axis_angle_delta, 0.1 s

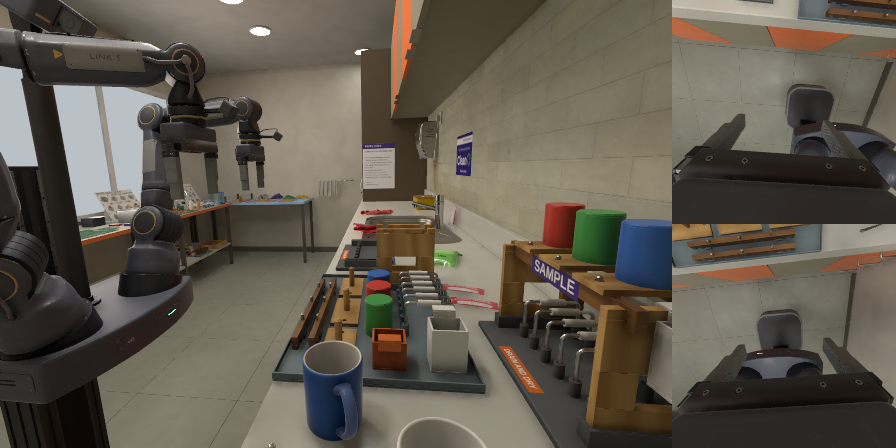R 366 -74 305, 0 0 -100, 0 -100 0, 110. L 329 295 293, 0 0 -100, 0 -100 0, 110. Base. Camera 723 -649 341, -14 97 -18, 99 14 -3

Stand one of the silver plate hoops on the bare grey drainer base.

right position: 0.2 0.1 -0.1; rotation: -0.16 0.98 -0.10 0.2
left position: 0.2 0.1 -0.1; rotation: -0.09 1.00 -0.01 0.2
base: 4.0 0.4 0.1
